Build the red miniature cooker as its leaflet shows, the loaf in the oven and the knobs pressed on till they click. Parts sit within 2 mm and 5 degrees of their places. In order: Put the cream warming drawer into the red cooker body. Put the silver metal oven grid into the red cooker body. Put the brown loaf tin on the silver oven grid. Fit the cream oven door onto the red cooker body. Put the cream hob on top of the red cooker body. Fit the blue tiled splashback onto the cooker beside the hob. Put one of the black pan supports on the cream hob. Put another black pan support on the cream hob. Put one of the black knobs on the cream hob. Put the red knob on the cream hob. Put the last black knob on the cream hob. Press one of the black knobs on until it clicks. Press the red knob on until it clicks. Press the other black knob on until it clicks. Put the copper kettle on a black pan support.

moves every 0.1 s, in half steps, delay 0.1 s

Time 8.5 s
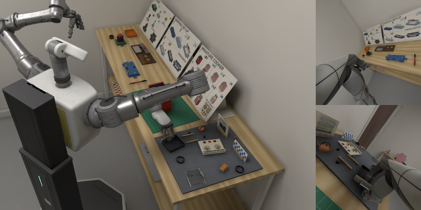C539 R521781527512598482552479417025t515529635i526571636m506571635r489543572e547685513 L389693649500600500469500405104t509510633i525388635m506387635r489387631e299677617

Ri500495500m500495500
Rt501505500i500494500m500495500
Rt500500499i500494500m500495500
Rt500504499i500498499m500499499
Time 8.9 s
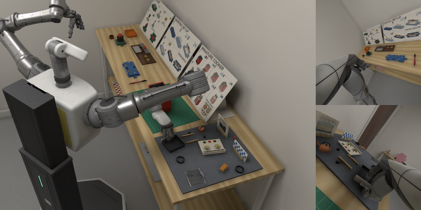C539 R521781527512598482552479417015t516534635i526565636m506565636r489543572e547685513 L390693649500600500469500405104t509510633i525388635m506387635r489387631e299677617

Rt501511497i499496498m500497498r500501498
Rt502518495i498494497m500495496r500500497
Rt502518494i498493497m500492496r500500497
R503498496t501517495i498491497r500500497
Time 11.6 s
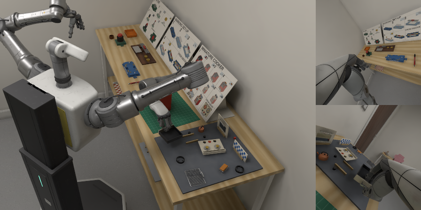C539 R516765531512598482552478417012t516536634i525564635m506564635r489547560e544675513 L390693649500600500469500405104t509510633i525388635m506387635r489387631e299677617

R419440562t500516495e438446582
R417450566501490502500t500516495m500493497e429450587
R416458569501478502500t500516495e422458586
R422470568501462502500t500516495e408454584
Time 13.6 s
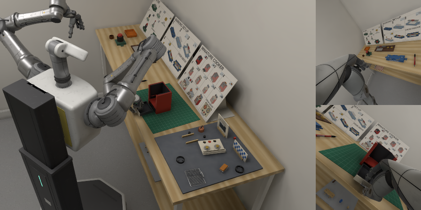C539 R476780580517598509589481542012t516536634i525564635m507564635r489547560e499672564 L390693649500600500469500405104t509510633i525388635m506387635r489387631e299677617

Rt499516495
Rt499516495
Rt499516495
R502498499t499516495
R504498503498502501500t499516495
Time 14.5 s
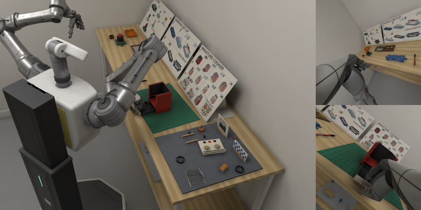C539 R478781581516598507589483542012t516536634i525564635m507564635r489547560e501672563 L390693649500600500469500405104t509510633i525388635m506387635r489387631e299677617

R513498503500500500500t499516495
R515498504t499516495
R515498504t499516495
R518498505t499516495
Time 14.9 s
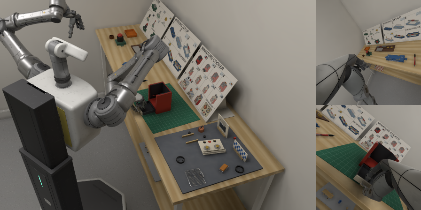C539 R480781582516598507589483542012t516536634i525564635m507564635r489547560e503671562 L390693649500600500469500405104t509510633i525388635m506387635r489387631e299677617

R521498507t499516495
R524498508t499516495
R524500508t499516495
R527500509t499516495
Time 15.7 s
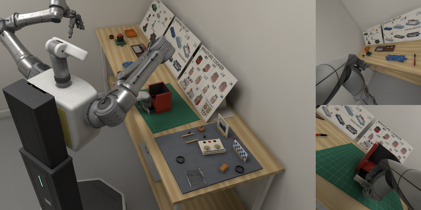C539 R490781587516599507589483542012t516536634i525564635m507564635r489547560e509669556 L390693649500600500469500405104t509510633i525388635m506387635r489387631e299677617

Rt498516495
Rt498516495
Rt498516495
Rt499510497i500495498m500496498
Rt500502500i500499500m500499500
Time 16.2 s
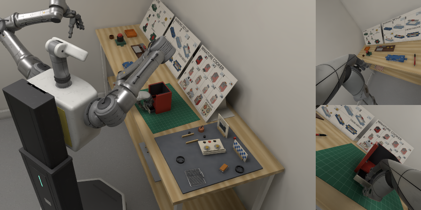C539 R491781587516598507589483542012t516536634i525564635m507564635r489547560e510669556 L390693649500600500469500405104t509510633i525388635m506387635r489387631e299677617

Rt500499500i500501500m500501500
hold
Rt500500499i500501500m500501500
Rt500499500i500501500m500501500
Rt499497500i500504500m500504500
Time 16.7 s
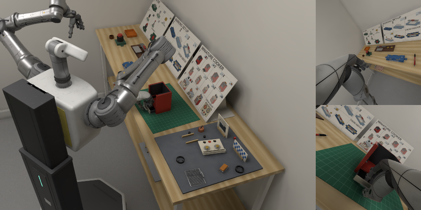C539 R491781587516598507589483542016t516533634i526566635m507566635r489547560e510669556 L390693649500600500469500405104t509510633i525388635m506387635r489387631e299677617

Rt499496500
Rt500498500r500499503
Ri500502500m500502500r500499505
R501496497m500501500r500499506
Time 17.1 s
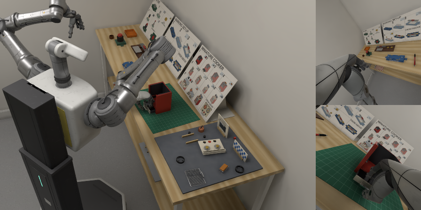C539 R491781587516598507589483542023t515530634i526569635m507569635r489547561e510669556 L390693649500600500469500405104t509510633i525388635m506387635r489387631e299677617

R501486497r500498504
R496474497t500503500i500497500m500497500r500498506
R488468495501500497500t501505500i500495500m500495500r500498505
R477478489504500494500
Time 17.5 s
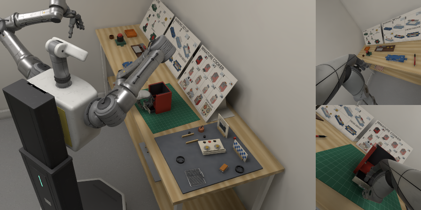C539 R491778587516598507589483542022t515531634i526570635m507570635r489544568e510667555 L390693649500600500469500405104t509510633i525388635m506387635r489387631e299677617

R462508481507500487500t501504500i500495500m500495500
R457532481508500485500t501503500i500495500m500495500
R472536489505502488500t501503500
R496526497504502494500t500501500i500499500m499500500
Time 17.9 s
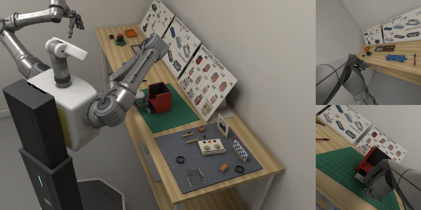C539 R485777584522597511588475541012t516536634i526564635m507564635r489543571e501671562 L390693649500600500469500405104t509510633i525388635m506387635r489387631e299677617

R514512502501500497500t500504499i499498499m500498499r500500499
R520502504t500499500i500499500m500499500r500500501
R521498505t500500501i500501500m500501500r500500501
R521498507t500504499i500498499m500499499r500500499
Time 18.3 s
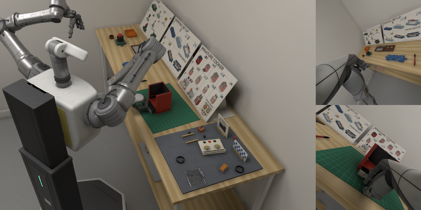C539 R485782585527596512587471540005t517539634i525561635m507560635r489543571e500674565 L390693649500600500469500405104t509510633i525388635m506387635r489387631e299677618

R519498506t501512496i499494498m500495498r500500497
R516498505t501516494i498492497m500493497
R515498504t501512496r500500497
R515498504t500507498i499496499r500500497
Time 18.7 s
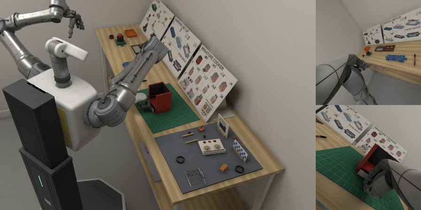C539 R489782587527596512587471540000t518546632i525557634m507556633r489543569e502673563 L390693649500600500469500405104t509510633i525388635m506387635r489387631e299677617

R513498503t499497501i500500501m500502501r500500497
R511500504t499492503i501503502m500506503r500500504
R510500502i501503501
R507498501
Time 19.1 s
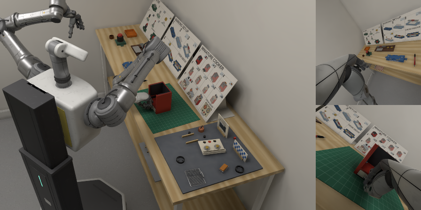C539 R492782588527596512587471540000t518546632i525558635m507556633r489543566e504673561 L390693649500600500469500405104t509510633i525388635m506387635r489387631e299677617

Rm500506503
hold
Rm500508503
Rm501509504
R497498495
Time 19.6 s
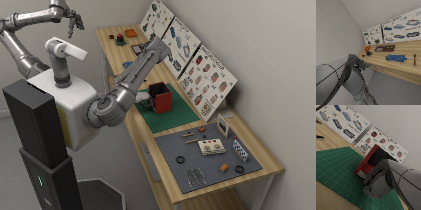C539 R493782589527596512587471540003t517540635i526561636m506557633r489543571e504672561 L389693649500600500469500405104t509510633i525388635m506387635r489387631e299677618

R486494489m501510504
R477484485t500498500i500502500m501511503e481488507
R474466484500502500500t499494500i500506500m500507500
R479454477500506500500m500502498
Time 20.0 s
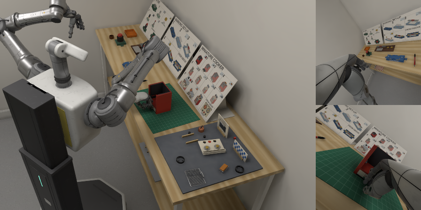C539 R491781587527596512587471540007t517540635i526561635m507565637r489543571e502671562 L390693650500600500469500405104t509510633i525388635m506387635r489387631e299677617

R495454453500518500500m499498498
R512464429501530502500
R527472415499542503500
R534480407498550501500
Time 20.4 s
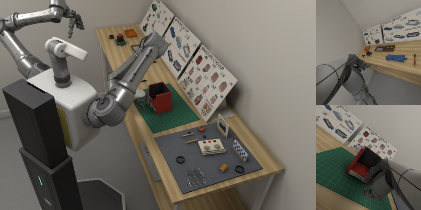C539 R489771577528596510591471528017t516534634i526567636m507568635r489543571e503665559 L389693649500600500469500405104t509510633i525388635m506387635r489387631e299677617

R534484407498556501500
R534488412498560501500
R537490417499562503500e552506456
R539492421499564503500
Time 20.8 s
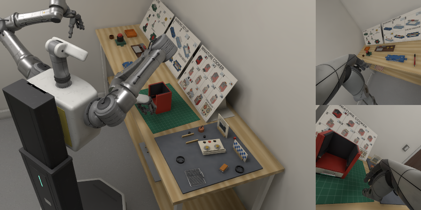C539 R496767558528596498596472490017t516534634i526567636m506567635r489543571e513666552 L390693649500600500469500405104t509510633i525388635m506387635r489387631e299677617

R538494423499564503500
R536496424498564501500
R537496426498566501500
R539496429501566502500
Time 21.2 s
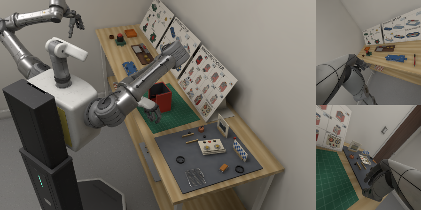C539 R504766541522597486581474447017t516534634i526567636m506567635r489543571e526667539 L390693649500600500469500405104t509510633i525388635m506387635r489387631e299677617

R539498429501566502500e557504407
R539500429501564502500
R538500432501564502500
R540500431500564500500
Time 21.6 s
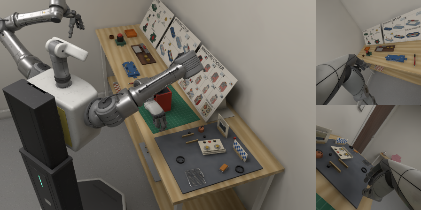C539 R512765526512597479546476414017t516534634i526567636m506567635r489543571e539668518 L390693649500600500469500405104t509510633i525388635m506387635r489387631e299677617

R540498433500564500500
R540500431501564502500
R541502430503562501500e516524369
R544502431502562499500e507526369
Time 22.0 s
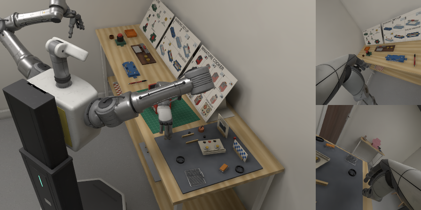C539 R521765511499597476499476403017t516534634i526567636m506567635r489543571e547670491 L390693649500600500469500405104t509510633i525388635m506387635r489387631e299677617

R544502431499562498500e498528374
R546502430501562497500e487530379
R548504429501562497500e478524388
R552506429502560499500e473526397
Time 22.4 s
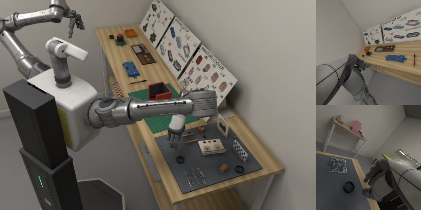C539 R530766496489597481454478414017t516534634i526567636m506567635r489543571e547676461 L390693649500600500469500405104t509510633i525388635m506387635r489387631e299677617

R556508428502560499500
R559510426499558498500
R566512427499554498500
R569514432501548497500
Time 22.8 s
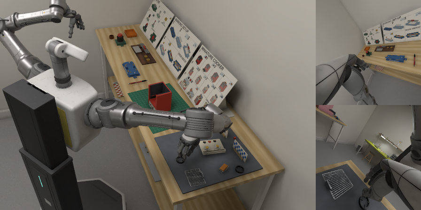C539 R543768481482598488420478444017t516534634i526567636m506567635r489543571e540680441 L390693649500600500469500405104t509510633i525388635m506387635r489387631e299677617

R565516443500540496500
R556514456500528496500
R542512472499518498500
R524508486499508498500
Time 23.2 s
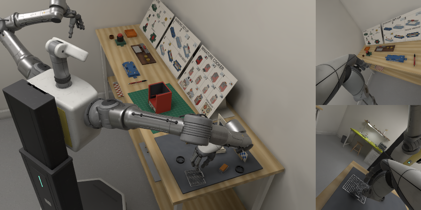C539 R558771468480598495406479472017t516534634i526567636m506567635r489543571e538682436 L390693649500600500469500405104t509510633i525388635m506387635r489387631e299677617

R510502497
R500498500
R496498500499500498500
hold
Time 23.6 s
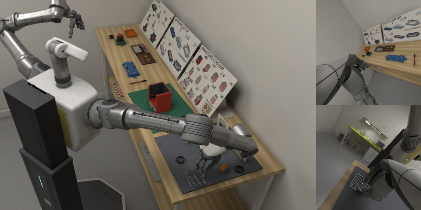C539 R562772467480598495405479476017t516534634i526567636m506567635r489543571e539683437 L390693649500600500469500405104t509510633i525388635m506387635r489387631e299677617

R498498501
hold
hold
R496498502
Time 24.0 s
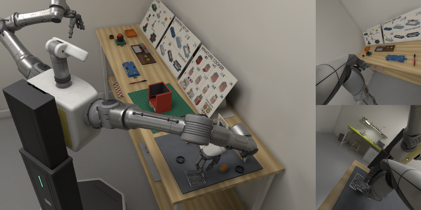C539 R561772467481598495405480476017t516534634i526567636m506567635r489543571e539683437 L390693649500600500469500405104t509510633i525388635m506387635r489387631e299677617

R496496502
hold
hold
R490486512500494500500t500502500i500499500m500499500
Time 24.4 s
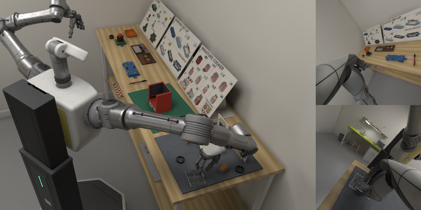C539 R561772467481598495405480476017t516534634i526567636m506567635r489543571e539683437 L390693649500600500469500405104t509510633i525388635m506387635r489387631e299677617

R478474527500486500500t501505500i500495500m500495500
R460472549500474500500t501506500
R446478567501462502500t500502500i500497500m500498500
R441484579499454503500t501506498i499497499m500498499r500500499
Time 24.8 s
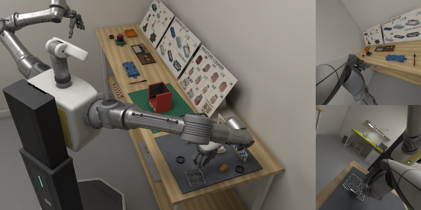C539 R557768473481598493408480465009t516538635i526563636m506564635r489543571e539682437 L390693649500600500469500405104t509510633i525388635m506387635r489387631e299677617

R439490579499448503500t500501500i500499500m500499500r499500500
R442494576499444503500t500504499i500498499m500498499r500500499
R444496572499442503500t500508497i499496498m500496498r500500498
R447498569499442503500t500499500i500500501m500499500r500500501e529496590
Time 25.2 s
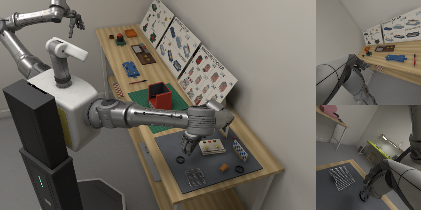C539 R544766490485598485429479433004t517541634i526561635m506562635r489543571e544681449 L390693649500600500469500405104t509510633i525388635m506387635r489387631e299677617

R448500566499442503500i500501501r500500501e526496597
R450502565498440501500e522498603
R453502563498440501500e516498608
R455502562498440501500
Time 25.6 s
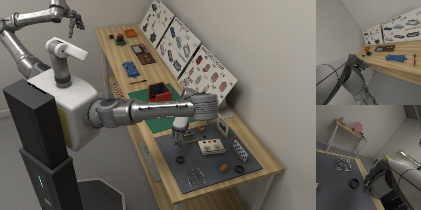C539 R533767504493597478466477409003t517541634i525561635m506561635r489543571e550681470 L390693649500600500469500405104t509510633i525388635m506387635r489387631e299677617

R454502561498440501500
R455502558498440501500
R458504559500440500500e483488618
R458506559500440500500e471476622
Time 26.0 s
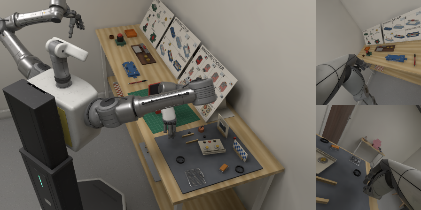C539 R523767518503597475511475404004t517540634i525561635m506561635r489543571e550681494 L390693649500600500469500405104t509510633i525388635m506387635r489387631e299677617

R458504559498440501500e463480619
R458504559498438501500e452474615
R460506558500438500500e443478611
R461508557499440498500e444490599
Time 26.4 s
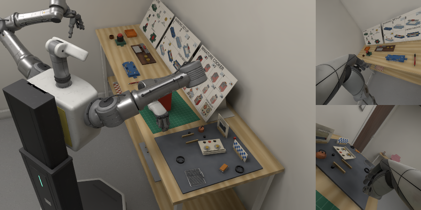C539 R515769532514597478554474420004t517540634i525561635m506561635r489543571e541676521 L390693649500600500469500405104t509510633i525388635m506387635r489387631e299677617

R462508559500440500500e444494586
R461508562500440500500e429478587
R461510562502440499500e424478580
R462510563502440499500e434490564
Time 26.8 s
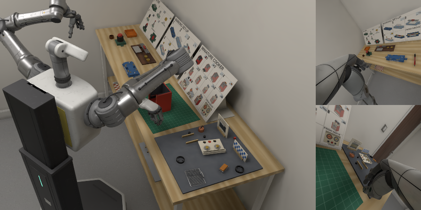C539 R506771546523596486584473453004t517540634i525561635m506561635r489543571e527672542 L390693649500600500469500405104t509510633i525388635m506387635r489387631e299677617

R464512567501440497500
R467514572502442499500
R466516575502444499500
R468520580502446499500
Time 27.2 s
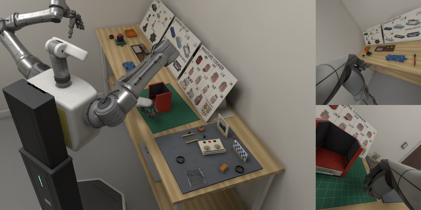C539 R499774559528596497595472490004t517540634i525561635m506561635r489543571e513671554 L390693649500600500469500405104t509510633i525388635m506387635r489387631e299677617

R472522583502450499500
R483522578502458499500
R491520567503468501500e491512509
R497514548503480501500e505514502
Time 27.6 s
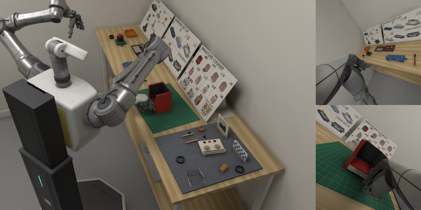C539 R492779580528596508591471531004t517540634i525561635m506561635r489543571e505672561 L390693650500600500469500405104t509510633i525388635m506387635r489387631e299677617

R504510531503490501500
R510504515503496501500
R513500505
R509498500
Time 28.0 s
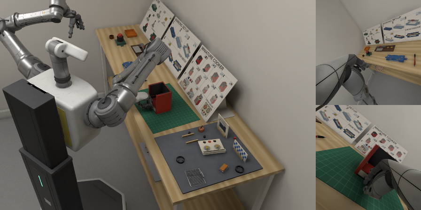C539 R492782589527596512587471540004t517540634i525561635m506561635r489543571e505674561 L390693649500600500469500405104t509510633i525388635m506387635r489387631e299677617

Rm501503501
R504500498m501504502
hold
R499500498m500505503
R487494493m500506503
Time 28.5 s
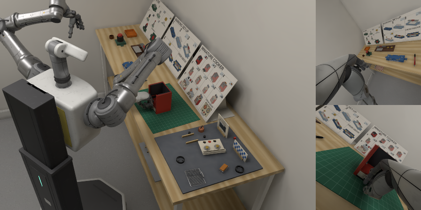C539 R493782589527596512587471540002t517540634i525561635m507558634r489543571e506674561 L390693649500600500469500405104t509510633i525388635m506387635r489387631e299677617

R476486487t500497501i500503500m500508503
R474470484t499494500i500506500m500507500
R477456480500504500500t499494500i500506500m500504499
R491454460500514500500
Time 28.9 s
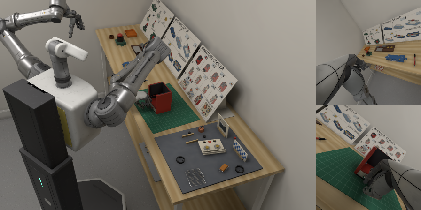C539 R488778587527596512587471540010t516538634i525563635m507566637r489543571e504672561 L390693650500600500469500405104t509510633i525388635m506387635r489387631e299677617

R507462438501524502500
R523470420501538502500
R532478406498550501500
R534484407498556501500e537500475
